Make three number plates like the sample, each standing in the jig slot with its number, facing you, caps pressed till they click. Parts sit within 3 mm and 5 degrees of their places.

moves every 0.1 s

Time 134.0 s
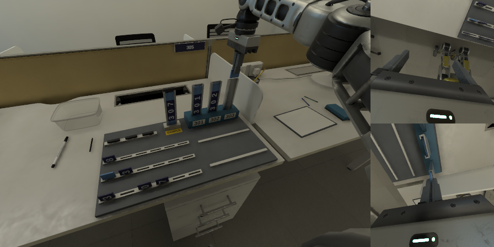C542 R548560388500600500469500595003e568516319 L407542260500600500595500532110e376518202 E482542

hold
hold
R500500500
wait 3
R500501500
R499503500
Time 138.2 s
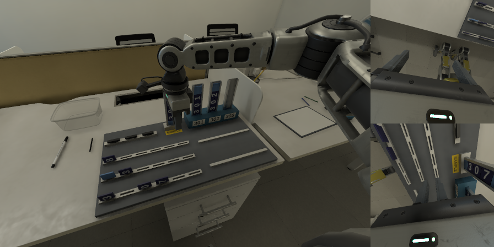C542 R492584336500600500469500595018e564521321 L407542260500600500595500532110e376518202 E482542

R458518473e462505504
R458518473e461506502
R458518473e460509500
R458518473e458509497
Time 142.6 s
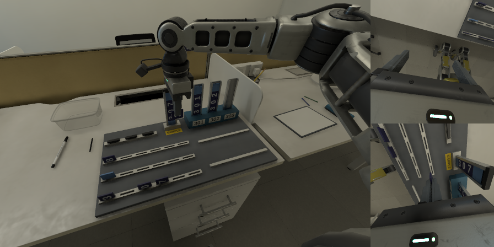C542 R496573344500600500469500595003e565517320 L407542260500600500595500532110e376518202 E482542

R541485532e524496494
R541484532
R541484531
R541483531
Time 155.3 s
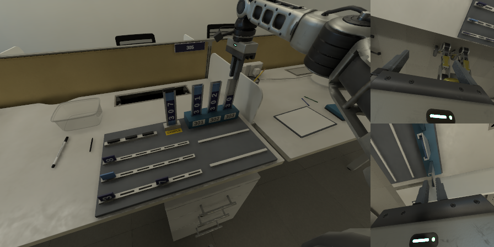C542 R548565388500600500469500595018e569519320 L407543260500600500595500532110e376518202 E482542

R499493493
R497487485
R492491473
R486501463500500500500e535497487
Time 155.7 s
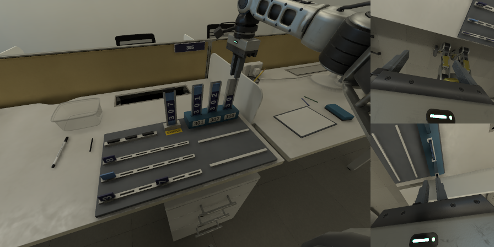C542 R546561382500600500469500595018e577518318 L407543260500600500595500532110e376518202 E482542

R478508458e530498487
R471512457
R464514460
R460516463
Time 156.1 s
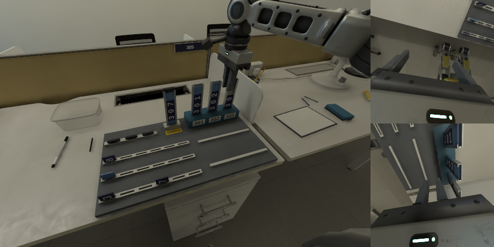C542 R535565364500600500469500595018e586518314 L407542260500600500595500532110e376518202 E482542

R458517466
R458517467e487500506
R458517467
R459516466
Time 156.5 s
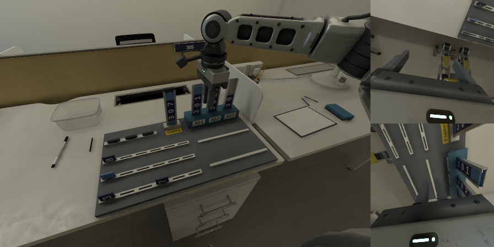C542 R517572350500600500469500595018e581519316 L407542260500600500595500532110e376518202 E482542

R459516467
R459516467
R459516467
R459517467e466503508
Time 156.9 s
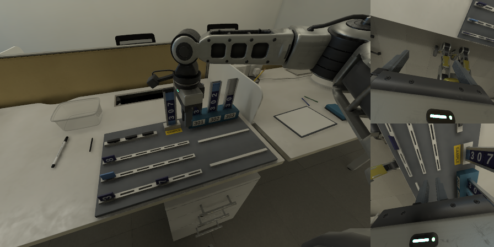C542 R500579335500600500469500595018e570521320 L407542260500600500595500532110e376518202 E482542

R459517467e465500506
R459516467
R459516467
R458516467
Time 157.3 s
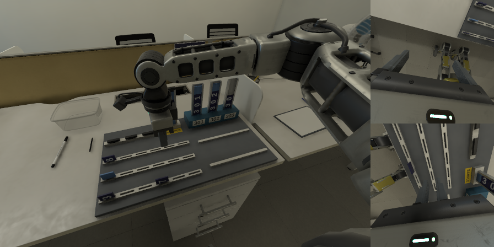C542 R484585323500600500469500595018e554522322 L407542260500600500595500532110e376518202 E482542

R459516467
R459516467
R459516467e455509492
R459516467e453508488
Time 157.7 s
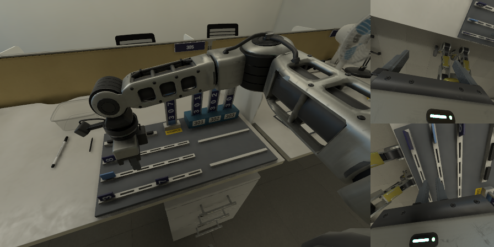C542 R464593306500600500469501595018e534527320 L407542260500600500595500532110e376518202 E482542

R460516468e455508485
R463515470
R471512476
R480508484
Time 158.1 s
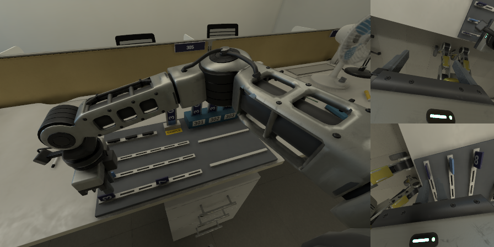C542 R449600294500600500469501595018e517531313 L407542260500600500595500532110e376518202 E482542

R489504492
R496501497
hold
hold
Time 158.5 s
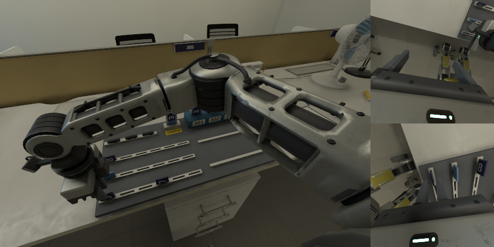C542 R446601291500600500469500595018e514532312 L407542260500600500595500532110e376518202 E482542

hold
R500507501
R500513500
R500516500
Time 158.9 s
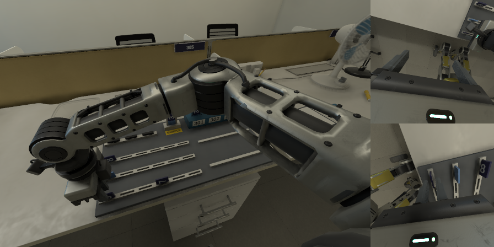C542 R446604292500600500469500595018e514533311 L407542260500600500595500532110e376518202 E482542

R500513500
R500508500
hold
hold
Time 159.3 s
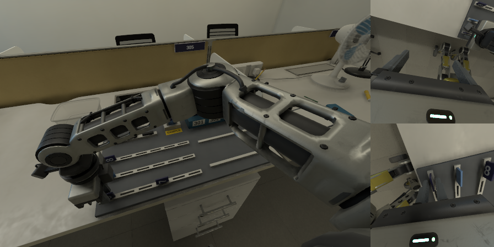C542 R446607292500600500469500595018e514536311 L407542260500600500595500532110e376518202 E482542

R500500500500500500482
hold
hold
hold
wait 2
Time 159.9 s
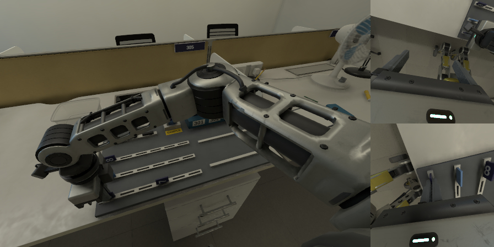C542 R446607292500600500469500595003e514536311 L407542260500600500595500532110e376518202 E482542

R500490500
R501478501
R504464504e507479504
R509458509e511474506
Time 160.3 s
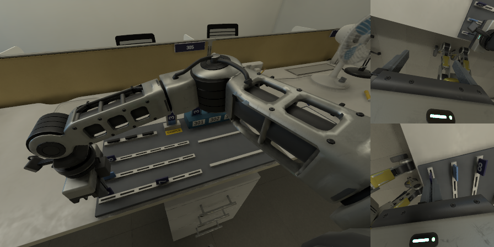C542 R447599292500600500469500595003e515531312 L407542260500600500595500532110e376518202 E482542

R521463519
R532474529
R538481535
R540484536
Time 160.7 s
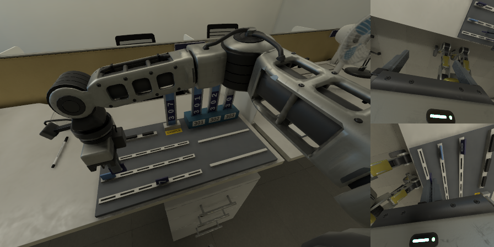C542 R457587301500600500469500595003e529524318 L407543260500600500595500532110e376518202 E482542

R540485536e545491510
R541486536e544491507
R540486536e542493504
R540485537e541493501
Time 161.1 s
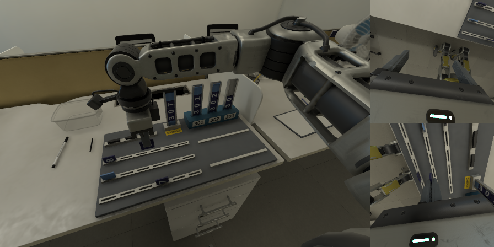C542 R476580319499600500469500595003e548521322 L407543260500600500595500532110e376518202 E482542

R540486536
R540485536
R540485536
R540485537
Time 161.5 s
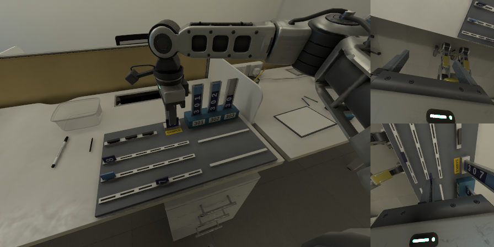C542 R493573334500600499469500595003e564519321 L407542260500600500595500532110e376518202 E482542

R540485537
R540485536e522495494
R540486536e521495493
R540486536e517496494
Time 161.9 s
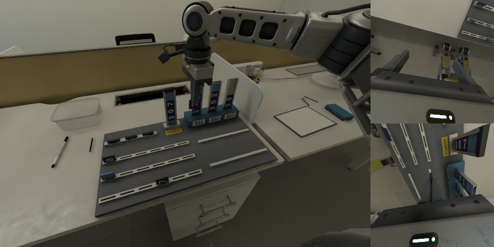C542 R510567350500600499469500595003e575518318 L407542260500600500595500532110e376518202 E482542

R540485536e513497495
R540485536e509497496
R539485536e505497497
R539486536e500496499
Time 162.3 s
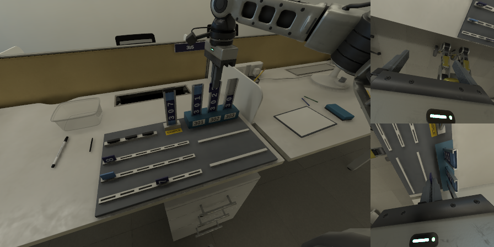C542 R527561366499600499469501595003e579517317 L407542260500600500595500532110e376518202 E482542

R540486536
R538487536
R532494532
R524503528
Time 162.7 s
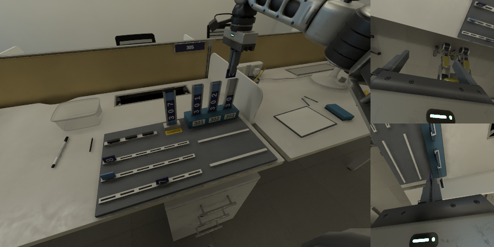C542 R543556381499600499469501595003e575516318 L407542260500600500595500532110e376518202 E482542

R515511522
R509513517
R504509509
hold
